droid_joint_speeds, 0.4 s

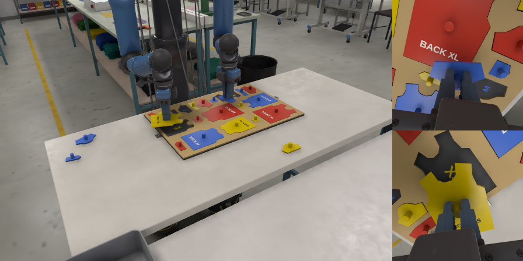R joints -13 -5 118 0 -113 -59, 382 -145 62, 0 0 -100, 95 -30 0, 13. L joints -18 -18 129 0 -111 -48, 305 142 62, 0 0 -100, -91 -41 0, 13. Torso joints 746. Base. Camera 1391 -328 630, -81 24 -53, 31 95 -4

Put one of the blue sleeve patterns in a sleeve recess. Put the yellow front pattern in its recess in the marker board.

[-0.17, 0.11, -0.12, 0.01, 0.01, -0.49, 1.00, -0.15, -0.45, 0.29, 0.00, 0.15, -0.52, 1.00, 0.000, 0.000, 0.000, 0.000]
